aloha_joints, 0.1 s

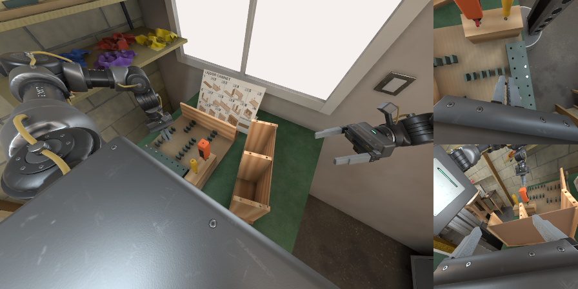R joints 86 31 -85 75 -71 64 38, 502 -105 396, -54 77 -34, 84 47 -27, 110. L joints 88 82 -110 110 -67 12 5, 331 475 191, -11 -32 -94, -93 36 -2, 6. Torso joints 876. Base. Head 34 55. Camera 110 40 761, 47 32 -82, 56 -83 0
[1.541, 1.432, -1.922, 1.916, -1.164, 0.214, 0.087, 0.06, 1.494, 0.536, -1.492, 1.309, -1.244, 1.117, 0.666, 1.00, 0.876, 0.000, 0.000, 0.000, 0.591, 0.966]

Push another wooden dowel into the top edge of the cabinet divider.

[1.632, 1.360, -1.900, 1.980, -1.218, 0.251, 0.229, 0.00, 1.492, 0.536, -1.492, 1.309, -1.244, 1.117, 0.665, 1.00, 0.878, 0.000, 0.000, 0.000, 0.590, 0.966]
